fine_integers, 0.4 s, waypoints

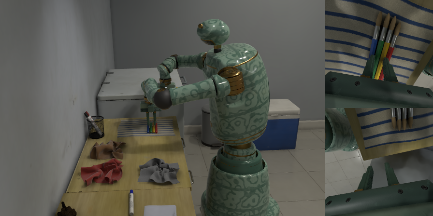R 390 -208 831, 0 -1 -100, 100 -1 0, 30. L 480 -38 779, -1 0 -100, -100 1 1, 22. Base. Camera 491 1752 1482, -4 -94 -33, -100 5 -3
39036,-20792,83060,22303,22108,-109,3000,48042,-3830,77915,22040,-22253,-80,2187,0,0,0

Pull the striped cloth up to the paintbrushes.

39030,-20780,83072,22301,22107,-109,3000,48058,-3796,79909,22035,-22242,-38,2187,3,2,2
